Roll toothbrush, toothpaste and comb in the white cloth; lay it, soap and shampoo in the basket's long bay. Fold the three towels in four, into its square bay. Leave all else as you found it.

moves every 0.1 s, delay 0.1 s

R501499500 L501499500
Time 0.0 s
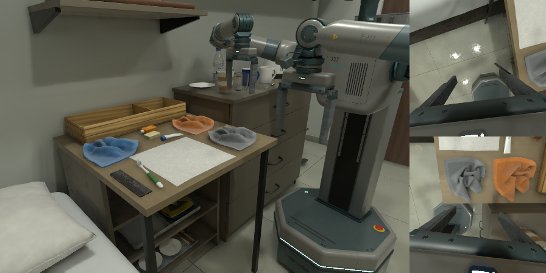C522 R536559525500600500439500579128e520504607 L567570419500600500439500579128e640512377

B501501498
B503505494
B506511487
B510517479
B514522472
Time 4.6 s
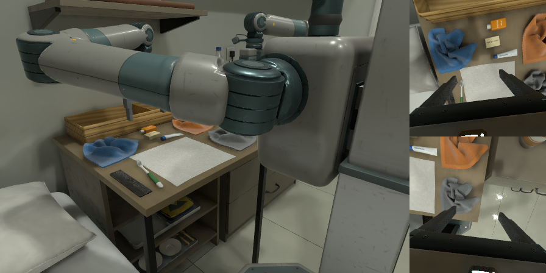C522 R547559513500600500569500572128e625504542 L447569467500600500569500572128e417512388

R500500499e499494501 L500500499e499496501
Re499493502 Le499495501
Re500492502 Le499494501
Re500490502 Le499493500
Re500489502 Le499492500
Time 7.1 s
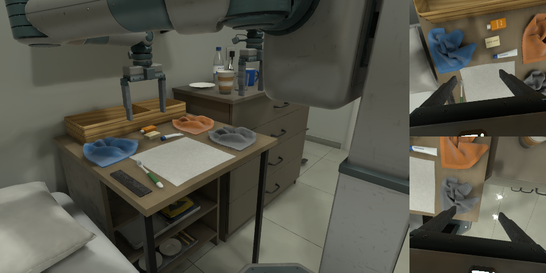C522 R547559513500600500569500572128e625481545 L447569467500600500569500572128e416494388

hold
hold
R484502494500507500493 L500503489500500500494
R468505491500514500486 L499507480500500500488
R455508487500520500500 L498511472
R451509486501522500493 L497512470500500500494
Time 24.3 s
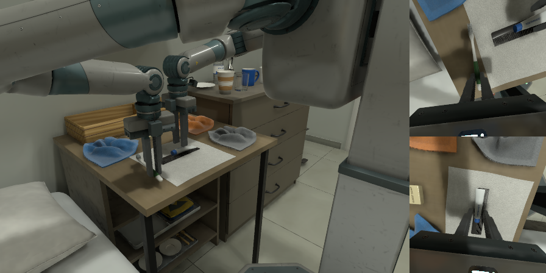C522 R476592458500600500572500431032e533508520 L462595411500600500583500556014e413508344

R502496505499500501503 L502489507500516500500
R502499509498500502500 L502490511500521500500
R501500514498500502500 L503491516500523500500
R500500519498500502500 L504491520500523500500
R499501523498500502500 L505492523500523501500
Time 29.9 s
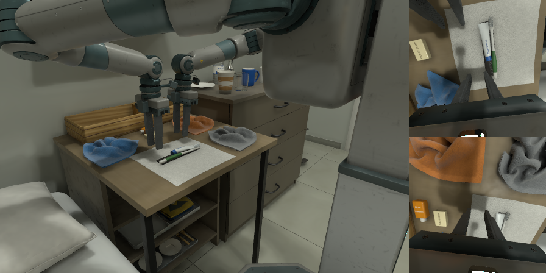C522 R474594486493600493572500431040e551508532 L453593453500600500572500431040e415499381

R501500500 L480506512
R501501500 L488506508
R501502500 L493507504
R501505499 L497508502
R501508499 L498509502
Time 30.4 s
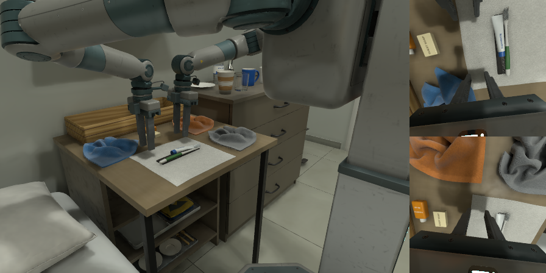C522 R474595486493600493572500431040e551508532 L447596456500600500572500431040e415500383

R502511499 L499510501
R502513499 L499510501
R501513499 L499511500
R501513499 L500511500
R501509499 L500508500
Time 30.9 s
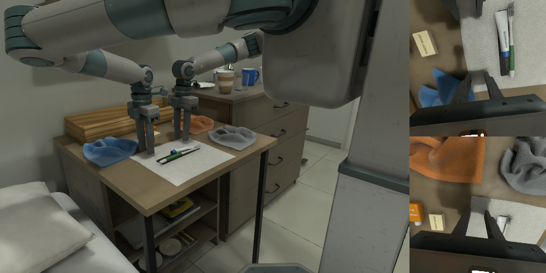C522 R474600486493600493573500431040e551511531 L446601457500600500572500431040e416503383

hold
R501501500
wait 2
L501500500
R501501500499500500497 L501500500500500500497
hold
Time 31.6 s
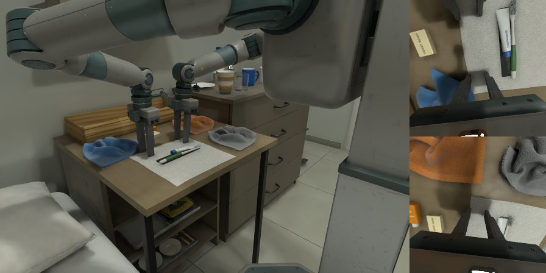C522 R474602486493600493573500431040e551513531 L446602457500600500572500431040e416504383

R501501500499500500497 L501500500500500500497
R501501499500500500500
R501501499500500500497 L501500499500500500497
hold
hold
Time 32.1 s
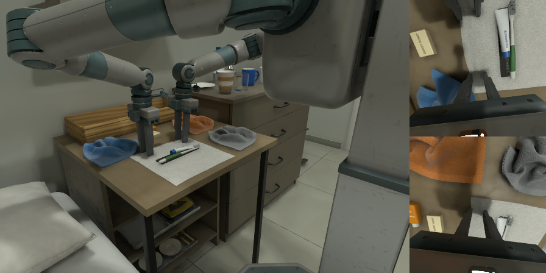C522 R474602486493599493573500431032e551513531 L446602457500600500572500431031e416504383

R501501499500500500497 L501500499500500500497
hold
R502501499500500500497 L500500500500500500497
hold
hold
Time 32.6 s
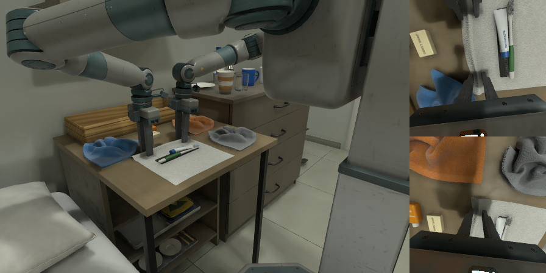C522 R474602486493599493573500431026e551513531 L446602457500600500572500431025e416504383

R501501500
R501501500499500500497 L501500499500500500497
hold
R501501500500500500497 L501500499500500500497
hold
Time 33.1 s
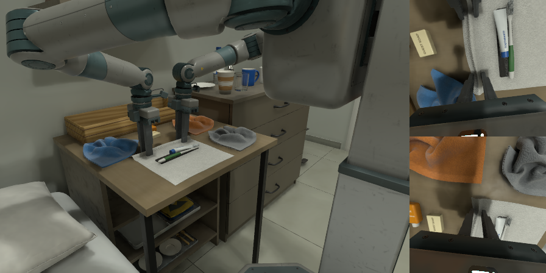C522 R474602486493599492573500431020e551513531 L446602457500600500572500431019e416504383

hold
hold
hold
hold
hold
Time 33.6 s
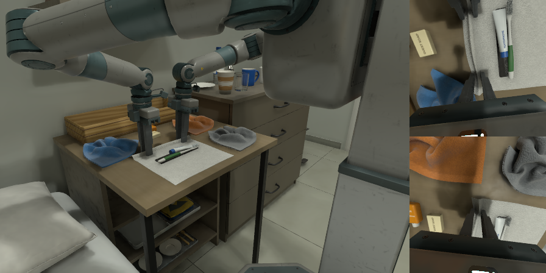C522 R474602486493599493573500431020e551513531 L446602457500600500572500431019e416504383

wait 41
R502501499500500500497 L501500500500500500497
hold
R501501499500500500497 L501500500500500500497
R501501500499500500497
R501501500499500500497 L501500499500500500497
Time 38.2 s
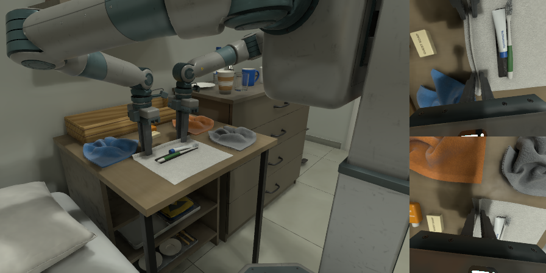C522 R474602486493599493573501431014e551513531 L446602457500600500572500431014e416504383

hold
hold
hold
R501501500500501500497 L500500500500500500497
hold
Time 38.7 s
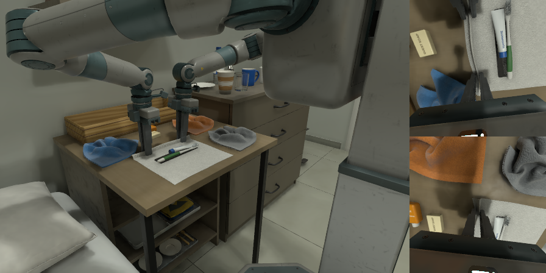C522 R474602486493599492573500431013e551513531 L446602457500600500572500431011e416504383

R501501499500500500497
hold
R502501499500500500503 L501500499
hold
R501501499500500500497 L501500499500500500497
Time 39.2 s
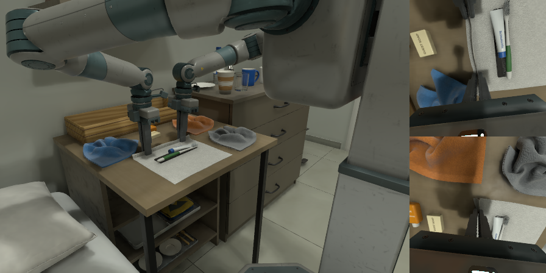C522 R474602486493599492573500431006e551513531 L446602457500600500572500431006e416504383

hold
R501501500
hold
hold
R501501500500500500507
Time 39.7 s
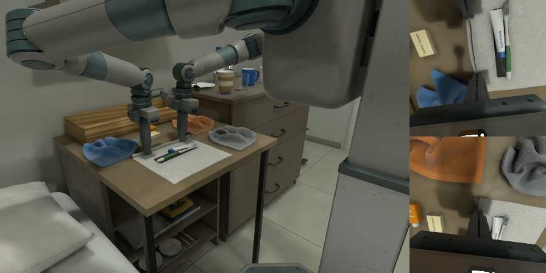C522 R474602486493599493573500431002e551513531 L446602457500600500572500431002e416504383

hold
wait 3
R502496499501501501500 L501495499501500501500
R502490499502501502500 L502489498502500502500
R503484498503501503500 L503483497503500503500
R504481497503500503500 L505480496503500504500
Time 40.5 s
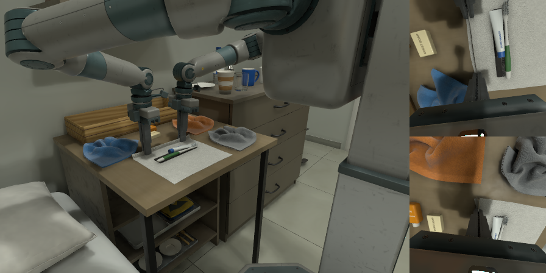C522 R474600486491599494572502431002e552512532 L446601456499600502572502431002e416503382

R507480494505500505500 L508479494505500505500
R509479492506501507500 L510479491506500507500e496487492
R512480489508501508500 L512480488507500508500
R514481486508501508500e503490504 L514481486508500509500
R517485484509501508500 L517485485508500509500
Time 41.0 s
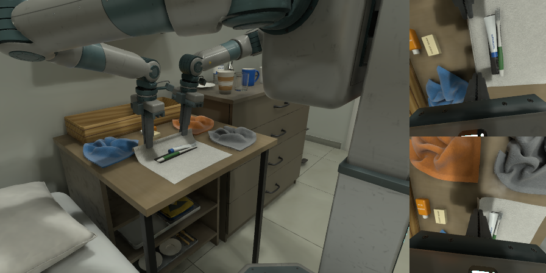C522 R477593484484599501571512431002e554508534 L449593454491599508572512432002e414499379

R518489483509501509500 L518489483509500509500
R519492483509502509500 L518493483509500510500
R518495483509502510500 L518495482509500510500
R518498483509502510500 L518498483509500510500
R518502483510501510500 L518501484509500510500
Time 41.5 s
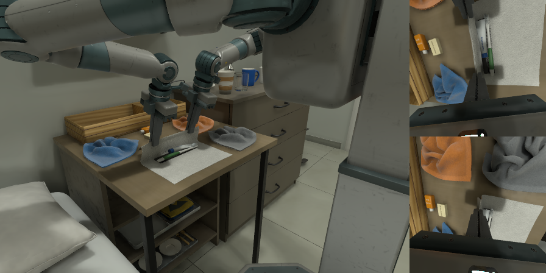C522 R485589476470594515566532432002e553510533 L456589447477595522568532435002e414501375

R517505484510501509500 L517505485509500510500
R515507486510501509500 L515507487509500510500
R513508488508502509500 L514509488509500508500
R511509489507501508500 L512510490508500508500
R510511491506501507500 L510511491507500507500
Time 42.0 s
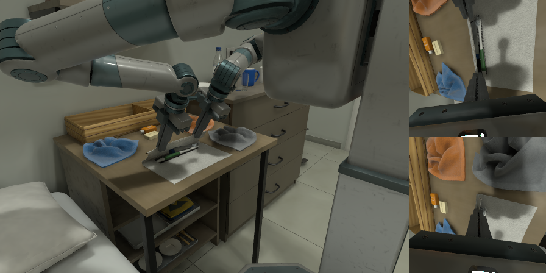C522 R490591471459587527561548436002e550517529 L462591441465588533563548439002e416510376

R509512492506501506500 L509511492506500507500
R506509495505501505500 L506508495
hold
R501501499501500501500 L501501500501500501500
L501500499
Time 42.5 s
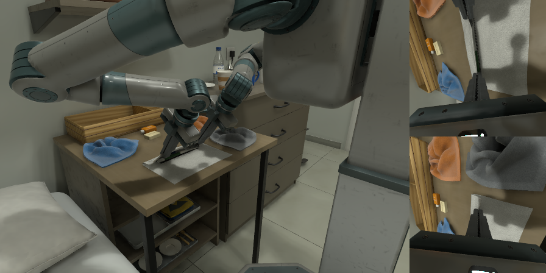C522 R493595468453581534555557439002e549526525 L465595439459582540559557443002e419520377

hold
hold
hold
R501499500500500500516 L501499500500500500516
hold
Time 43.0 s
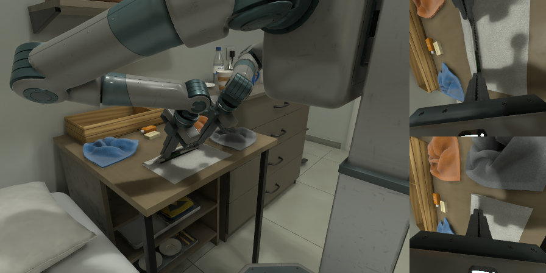C522 R493595468453582533555557439004e549526525 L465595439459582540559557443002e419520377

hold
R501499499
hold
hold
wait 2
R503495498498500498500 L502495498498500498500e497491501
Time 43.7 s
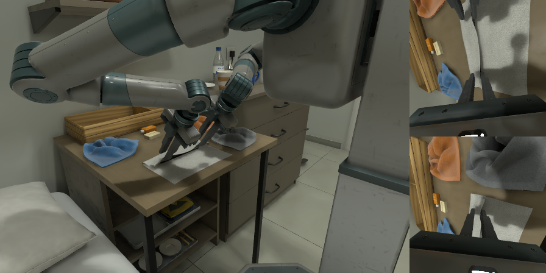C522 R493595468453582533555557439018e549526525 L465595439459582540559557443018e419520377

R505490497497499495504e498487505 L504490495496500496504e496485501
R508487495496499494500e498484506 L506487493494500494500
R510488493495499493504 L508488490494500493506
R514492491493499491500 L509492487492500492500
R516494490492499488504 L510494483491500491504
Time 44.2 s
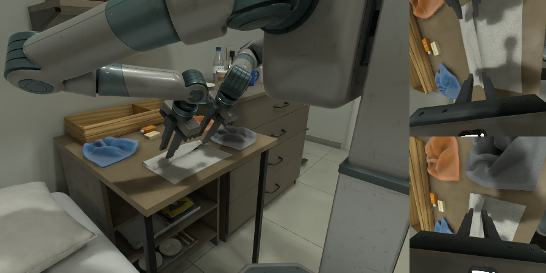C522 R496592466458586529560550437026e548522526 L467592436464587534563550440026e417515377

R519495488492499487500 L511495479489500489500
R522496486491499486504 L512497475489500488504
R523497485491499486500 L512497474489500488500
R523498485491500486500 L512499473489500488500
R522501485492500487500 L512500475489500489500
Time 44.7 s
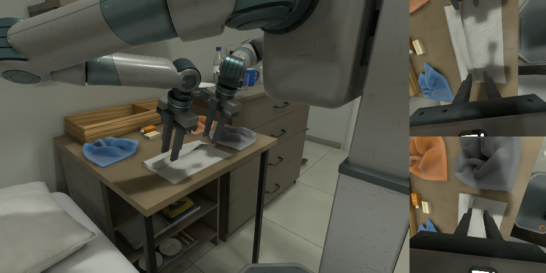C522 R503590461475595517568530433034e549518528 L471590427479595521569530434034e415509372

R521503486492500488500 L512502477490500490500
R520506486492500489500 L512506479491500490500
R519509487492500489500e505503502 L511509479491500491500
R519512487492499489500 L511513480491500491500
R518514487493499490500 L510514481491500491500e500500493
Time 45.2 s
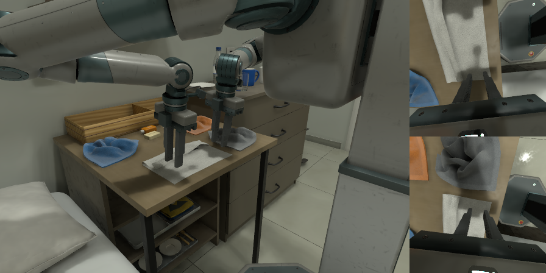C522 R512593455493600505572508431034e551519529 L476593417494600506572508431034e413507365

R513510491495500493500 L508510487
R507506495497500496500 L504505493
L503501498499500499500
R502500499 L501500499
hold
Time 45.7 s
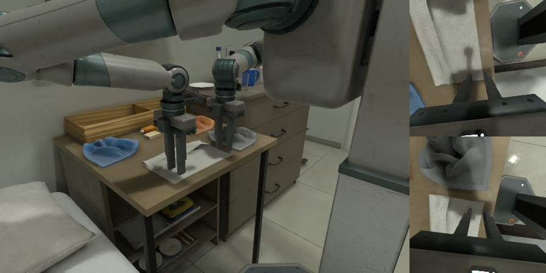C522 R515596453500600500573500431034e551521529 L478596414500600500572500431034e413507364

hold
R501504500 L501503500
R501509500 L501508500
R501512501 L501512500
R500513501 L501513500
R500511501 L501512500
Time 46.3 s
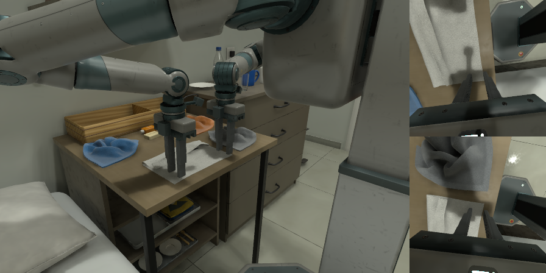C522 R515599453500600500573500431034e552522528 L478599414500600500572500431034e414508364

R500510500 L501510500
R500507500 L500507500
R500505501500500500497 L500504500500500500497
R500503501 L500502501
R500501502500500500497 L499501501500500500497
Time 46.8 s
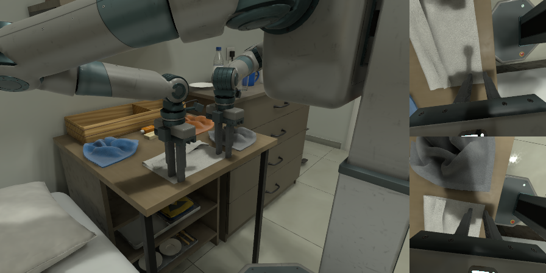C522 R515602453500600500573500431031e553525528 L477602414500600500572500431031e414511364

R499501502 L499501502
R498501503500500500497 L498501502500500500497
R497501503 L497501503
R497501504500500500497 L497501503500500500497
R497501504 L497501503
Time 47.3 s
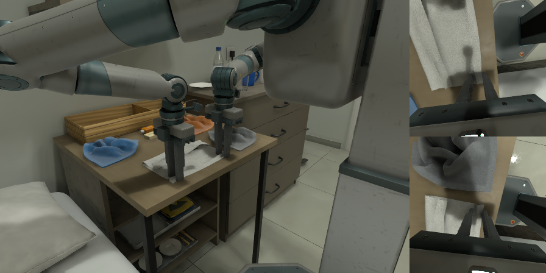C522 R514602454500600500573500431023e553524528 L477602415500600500572500431023e414511363

R498501504500500500497 L497501503500500500497
R498501503 L497501503
R498501503501501500497 L497501503500500501497
hold
R500501501500500500497 L499501501500500500497
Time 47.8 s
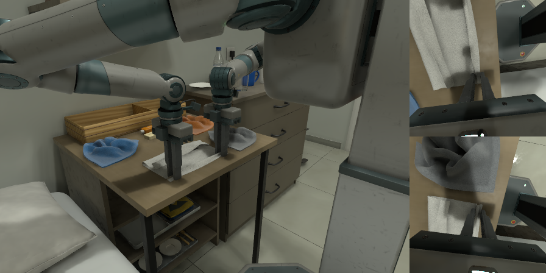C522 R513602455500600500572500431017e553524528 L476602416500600500572500431016e414510364

R500501500500500501500
R501501500500500501497 L500501500500500500497
L500501500
R501501501500500500497 L500501500500500501497
hold
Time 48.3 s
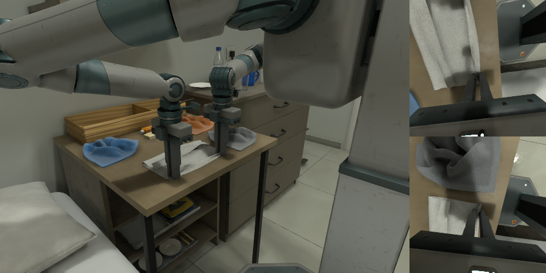C522 R513602455500600500572500431008e554524529 L475602416500600500572500431008e414510364

R500501501500500500497 L500501500500500500497
hold
hold
hold
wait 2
R500493501500500499500 L500493500
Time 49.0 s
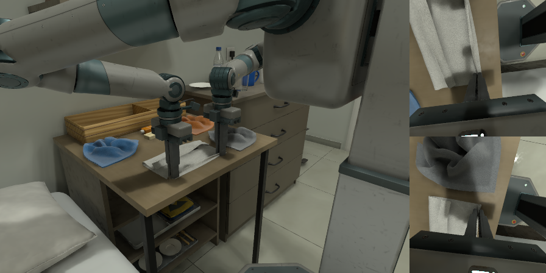C522 R513602455500600500573500431006e554524529 L475602417500600500572500431003e414510364

R499485502 L499484501
R497476503499500499507 L497476502499500499500
R496472504499500499500 L496472504
R493469507498500498500e497476507 L493470507498500498500
R490468510498500497500e497473508 L490468510497500498500
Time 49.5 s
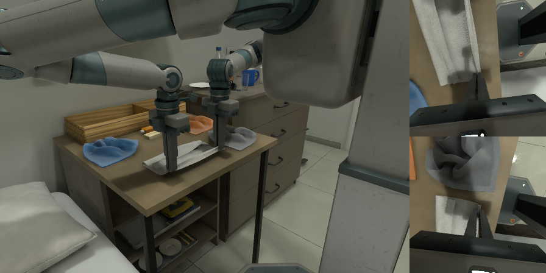C522 R511594457501600499573498431007e553518530 L474594418502600499572498431003e413504363

R485467515497500497500e498470508 L485467514497500497500
R482469518497500497500 L482469518497500497500
R478473522496500496500 L479473521496500496500
R476478524496500495500 L476477524495500496500
R473483526495500495500 L473482526495500495500e500484510
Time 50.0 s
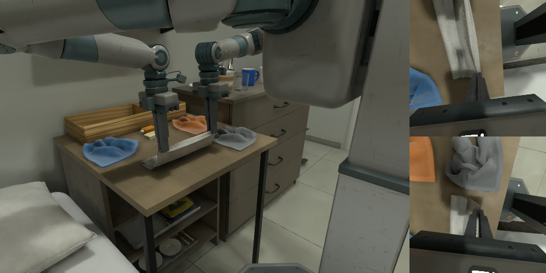C522 R504583463506600494572492431007e552508533 L467583424506600495572492431003e411495364

R472488528495500495500 L472488528495500495500e501486515
R471495529495500495500 L471496529495500495500e502493518
R470503529495500495500 L470503529495500495500
R472511528495500495500 L471511528495500495500
R474517526495500495500 L473516526495500495500
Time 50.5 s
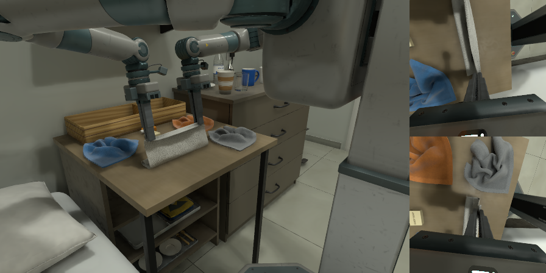C522 R492580475514598487571480433007e551504533 L454580436514598487571481432003e412490369

R478521522496500495500 L477521522495500495500
R482523518496500496500 L482523518495500495500
R487525514496500496500 L487525513495500495500
R491526510495500496500 L491526509496500496500
R495526506496500496500 L495525505496500496500
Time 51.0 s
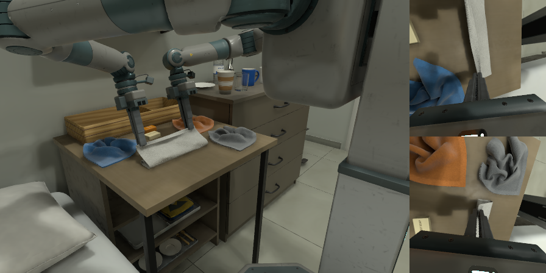C522 R483589483522595480569470434007e547510530 L446589444522595479569470434003e414497379

R499524502497500496500 L498524501497500497500
R502522498497500497500 L502521498497500497500
R504518496497500497500 L505519496497500498500e505512509
R505513496 L504512497
R503506498 L503506498
